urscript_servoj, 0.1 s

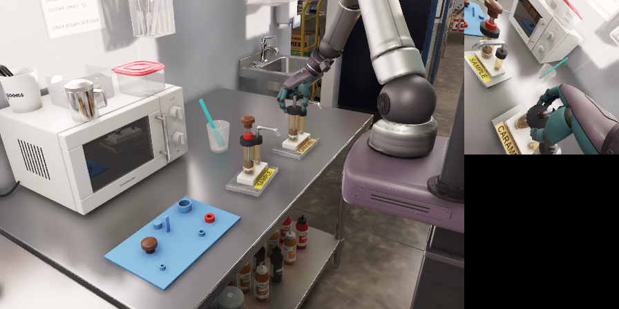R joints 50 43 -6 91 55 52 -115, 448 -335 166, 0 0 -100, 91 41 0, 44, tips 14 15 124, 24 74 125, 7 73 125, -10 40 59, -21 39 53. Torso joints 812. Base. Camera -24 889 660, 45 -76 -46, -87 -50 -3
servoj([0.8643, 0.7447, -0.1015, 1.5919, 0.9528, 0.9142, -2.0063])
rq_move(139)
set_thumb([0.014, 0.015, 0.124])
set_index([0.024, 0.074, 0.125])
set_middle([0.007, 0.073, 0.125])
set_ring([-0.010, 0.040, 0.059])
set_little([-0.021, 0.039, 0.053])
set_torso([0.812])
set_base([0.000, 0.000, 0.0000])

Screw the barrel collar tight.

servoj([0.7828, 0.6138, -0.1163, 1.8391, 1.2855, 0.4612, -1.7716])
rq_move(178)
set_thumb([0.017, 0.034, 0.121])
set_index([0.023, 0.066, 0.124])
set_middle([0.006, 0.066, 0.123])
set_ring([-0.010, 0.041, 0.058])
set_little([-0.021, 0.040, 0.053])
set_torso([0.811])
set_base([0.000, 0.000, 0.0002])
